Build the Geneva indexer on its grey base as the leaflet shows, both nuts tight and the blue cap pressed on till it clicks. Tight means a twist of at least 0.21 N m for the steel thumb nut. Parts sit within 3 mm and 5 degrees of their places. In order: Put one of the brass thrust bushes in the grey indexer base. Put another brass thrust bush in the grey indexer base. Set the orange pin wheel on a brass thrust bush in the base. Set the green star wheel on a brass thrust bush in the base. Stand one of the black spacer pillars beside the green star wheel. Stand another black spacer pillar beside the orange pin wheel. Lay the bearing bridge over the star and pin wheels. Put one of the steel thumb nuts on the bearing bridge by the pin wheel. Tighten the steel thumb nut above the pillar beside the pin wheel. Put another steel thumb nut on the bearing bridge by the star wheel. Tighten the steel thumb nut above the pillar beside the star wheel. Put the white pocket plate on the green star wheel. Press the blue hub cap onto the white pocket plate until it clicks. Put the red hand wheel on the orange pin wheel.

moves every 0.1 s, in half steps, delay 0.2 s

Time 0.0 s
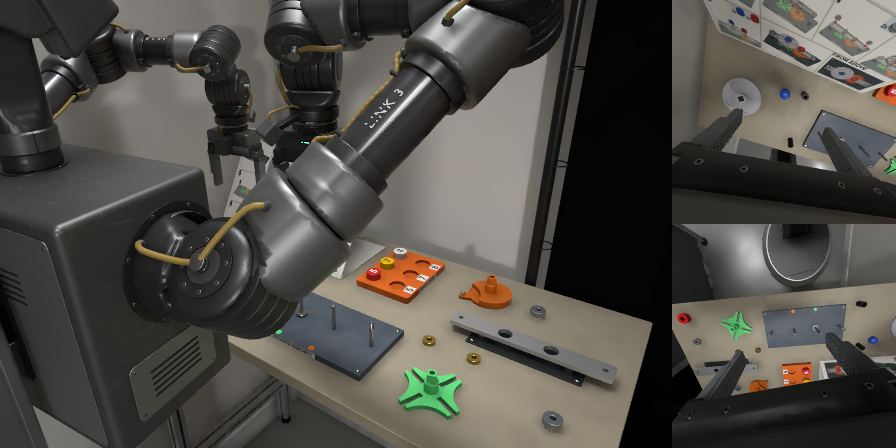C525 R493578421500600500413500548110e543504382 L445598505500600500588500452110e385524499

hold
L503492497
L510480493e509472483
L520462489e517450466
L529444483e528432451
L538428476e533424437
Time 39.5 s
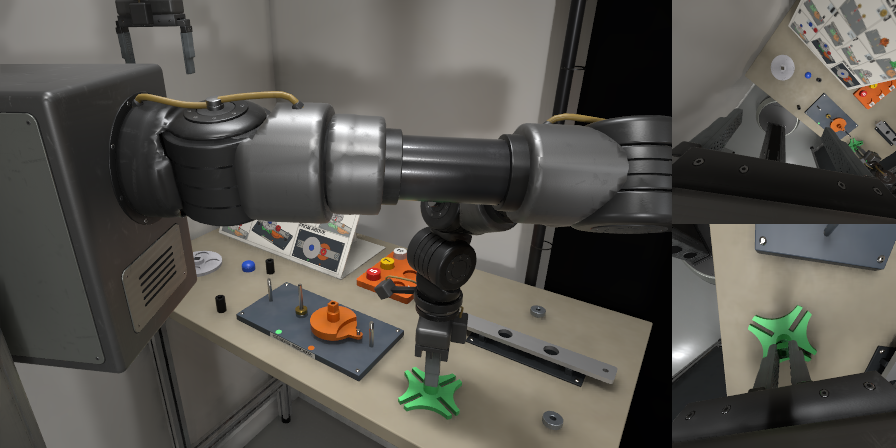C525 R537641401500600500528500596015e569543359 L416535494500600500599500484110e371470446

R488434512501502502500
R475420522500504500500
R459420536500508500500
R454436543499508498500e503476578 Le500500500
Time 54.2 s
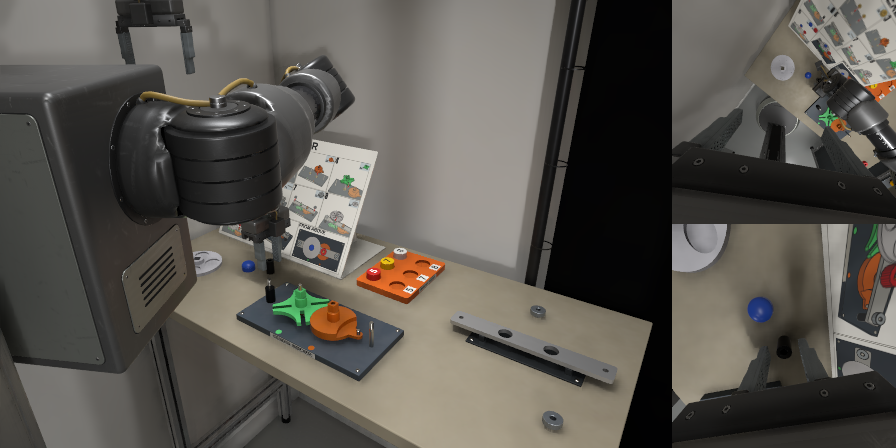C525 R459644499500600500560500580040e492540459 L416535494500600500599500484110e371470446

R498500501
R498500501500500500460
hold
hold
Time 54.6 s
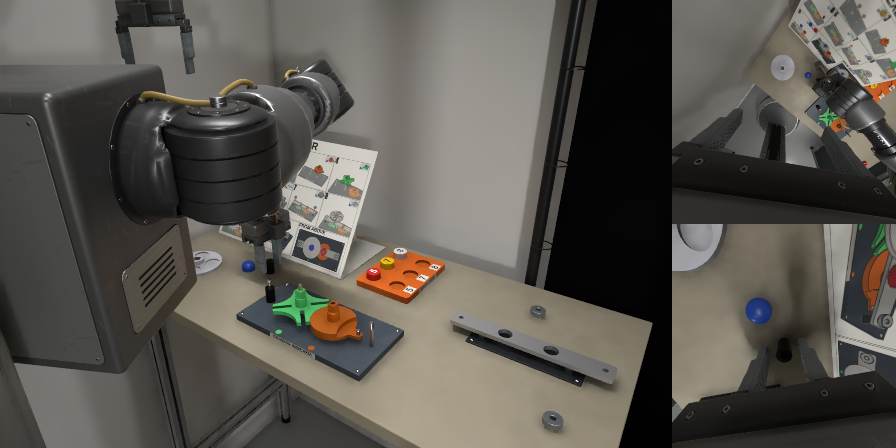C525 R459646499500600500560500580040e492541459 L416535494500600500599500484110e371470446

hold
R502496499
R501482497
R504464494
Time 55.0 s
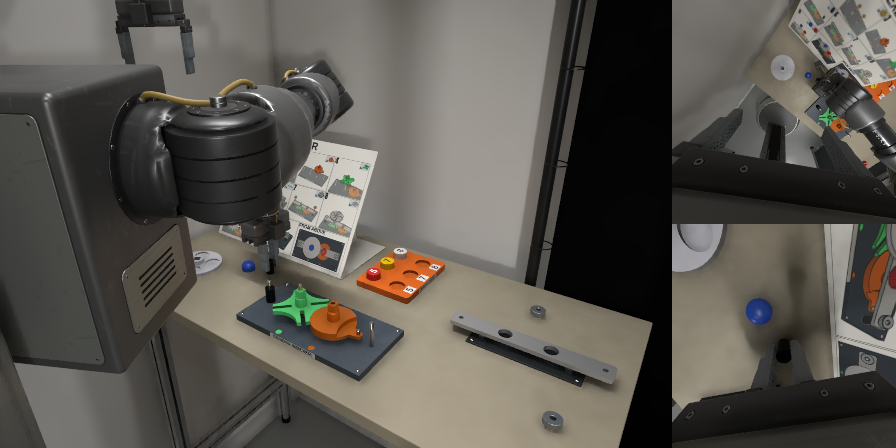C525 R459646499500600500560500580019e492542459 L416535494500600500599500484110e371470446

R515442480
R531428462
R549432438
R563448416
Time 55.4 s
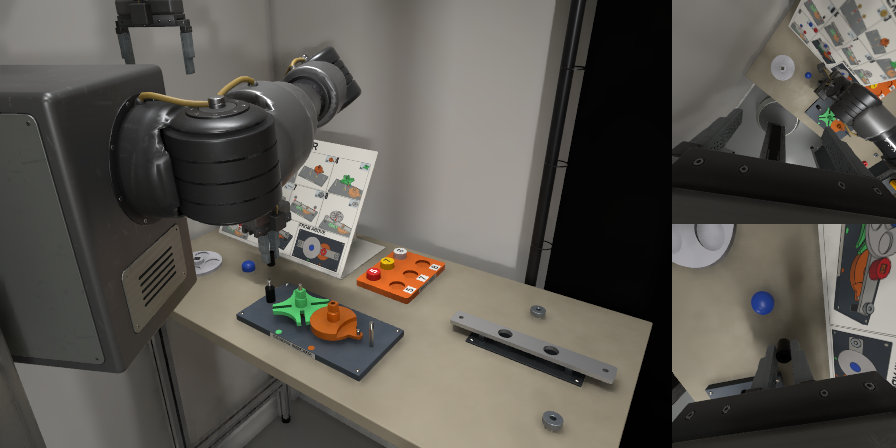C525 R461638496500600500560499580019e495537459 L416535494500600500599500484110e371470446

R571468406e596458456
R574482402
R575488400
R575488400
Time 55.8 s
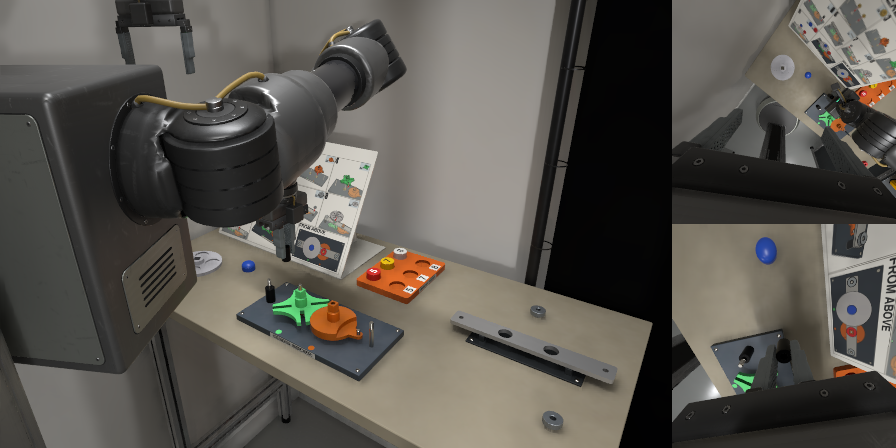C525 R473628481500600501560499580019e513526452 L416535494500600500599500484110e371470446

R575488400
R577488399e598508425
R575488400e594514417
R575490400e587508412
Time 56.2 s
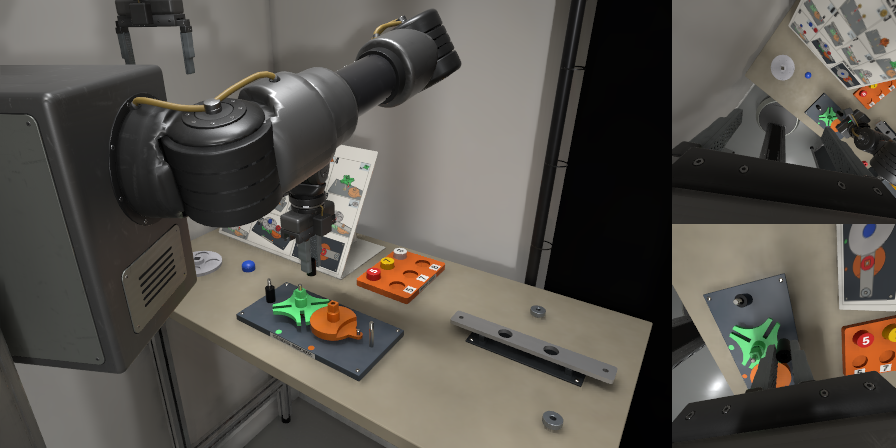C525 R488626461500600500560500580019e531523440 L416535494500600500599500484110e371470446

R574490402
R572490403
R567498410
R559506418
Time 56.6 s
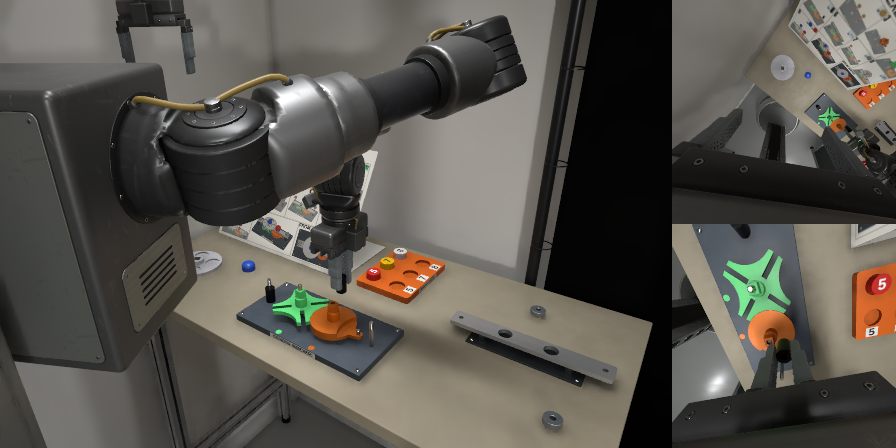C525 R503624442500600500560500580019e549524423 L416535494500600500599500484110e371469447

R542516443
R526520466
R511516486
hold
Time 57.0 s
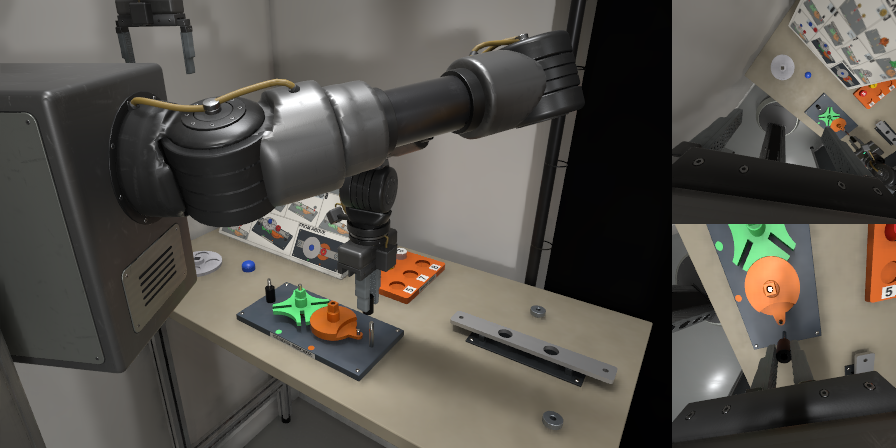C525 R513625427500600500560500580019e560528404 L416534494500600500599500484110e371470447

hold
hold
hold
R500506500
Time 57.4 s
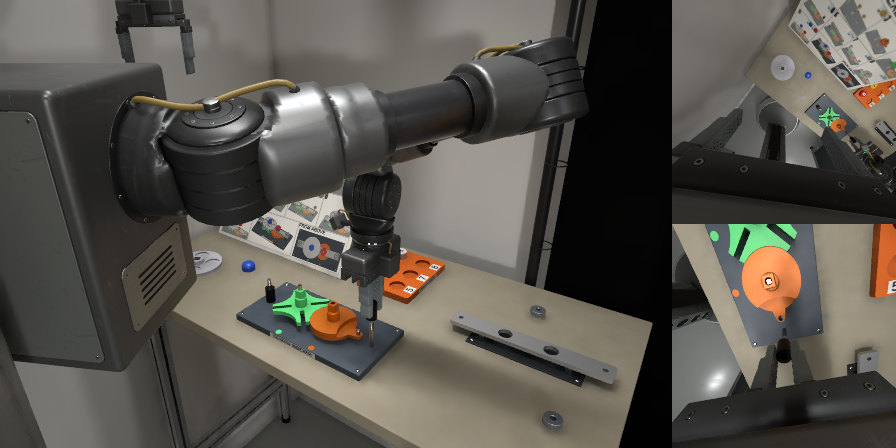C525 R514627427500600500560500580019e561530402 L416535494500600500599500484110e371469447

R499512503
R499516503
R499518503
R500528500e504528498
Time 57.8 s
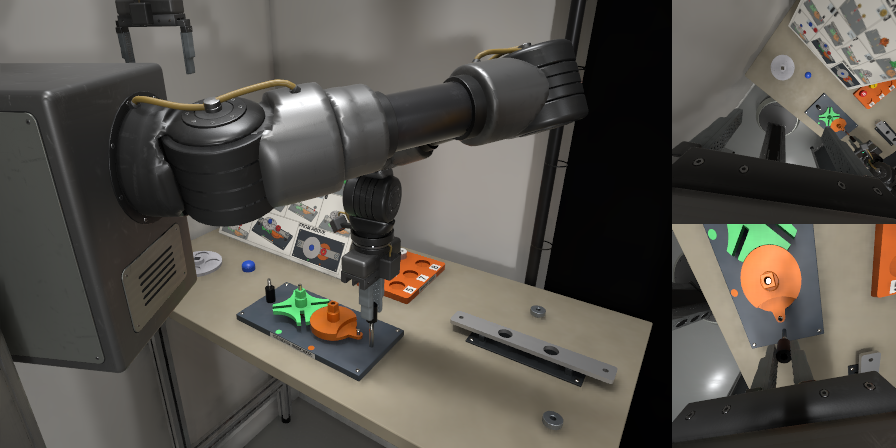C525 R514628427500600500560500580019e561530402 L416535494500600500599500484110e371469447

R500536500e504544498
R499544498e503544501
R500544500e500532504
R500540500e496522506
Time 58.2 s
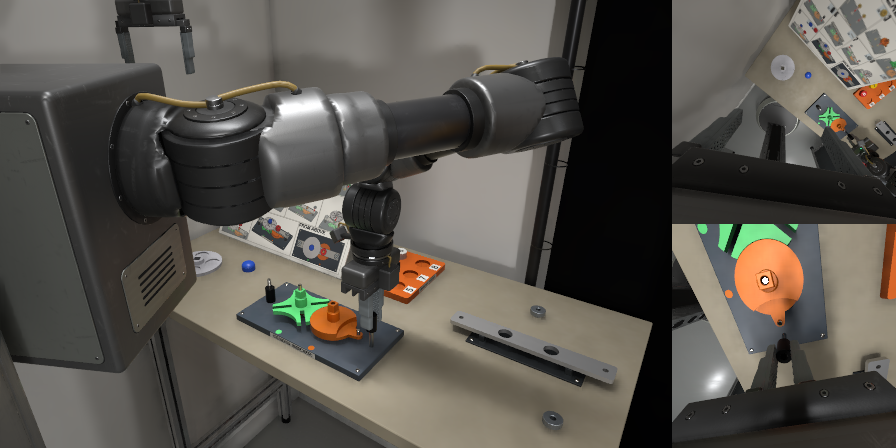C525 R514634427500600499560500580019e561535403 L416535494500600500599500484110e371470447

R500532500
R498520501
hold
hold
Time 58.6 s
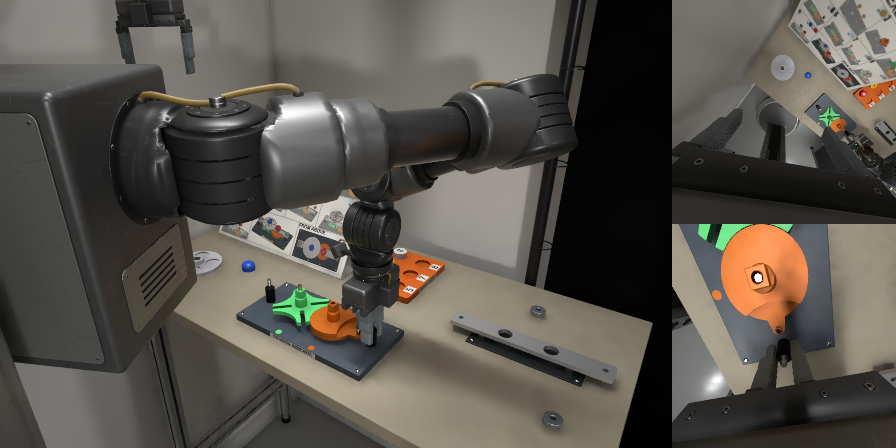C525 R514642427500600500560500580019e561541404 L416535494500600500599500484110e371470446

hold
hold
R500500500500500500517
hold
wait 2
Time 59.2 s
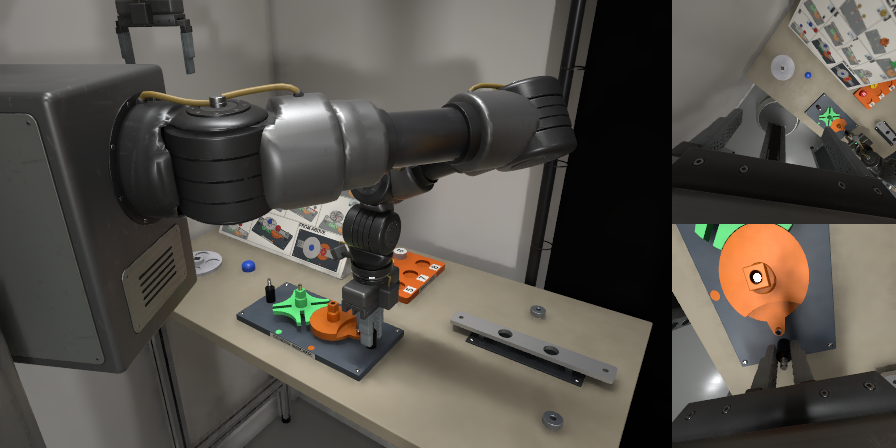C525 R514642427500600500560500580022e561541405 L416535494500600500599500484110e371470446

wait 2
R499490498
R499476498
R503452501
R507428501
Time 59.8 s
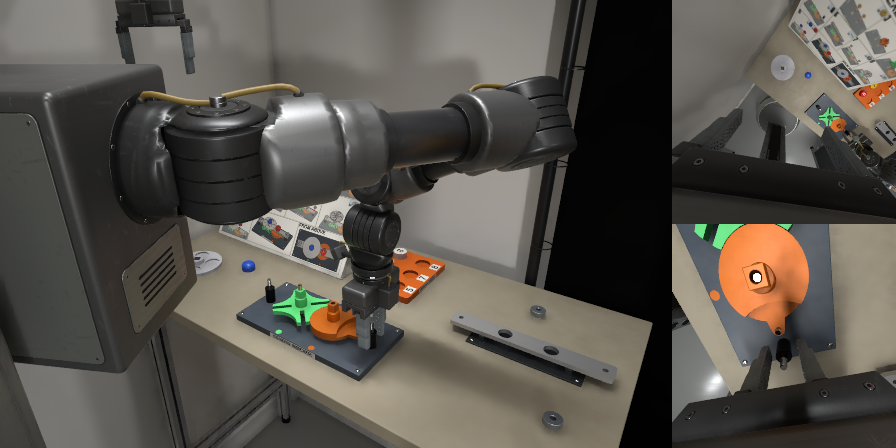C525 R514642427500600500560500580036e561541404 L416535494500600500599500484110e371470446

R530424499
R568444495
R601474496500500500522
R617500495
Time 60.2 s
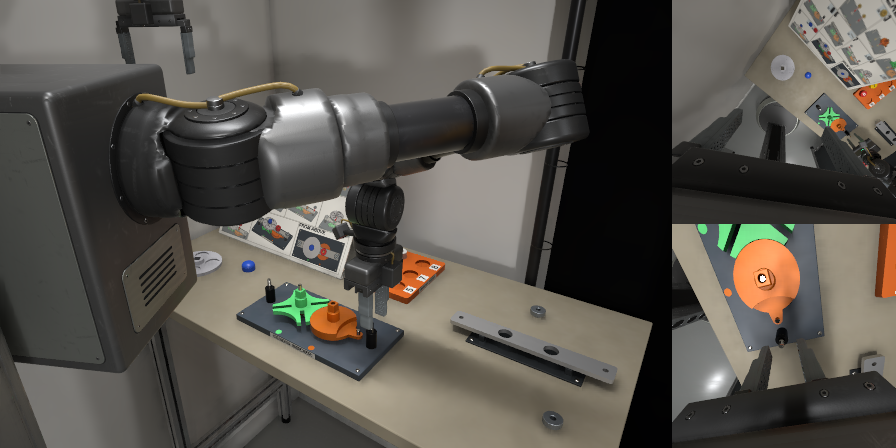C525 R516630427500600500560500580036e563535399 L416535494500600500599500484110e371470446

R619512496
R617514497
R617514497
R617514497e502506457
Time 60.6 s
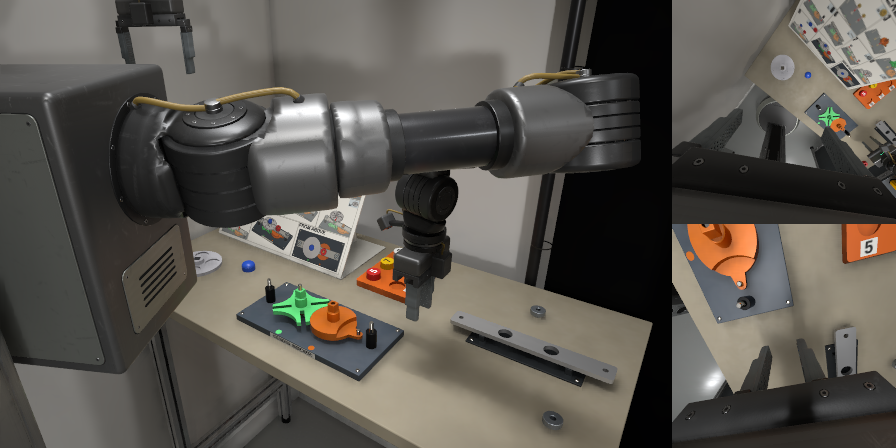C525 R537628426499600500560500580036e568536380 L416535494500600500599500484110e371470446

R619516496e501502473
R619516496
R613520497
R602524497
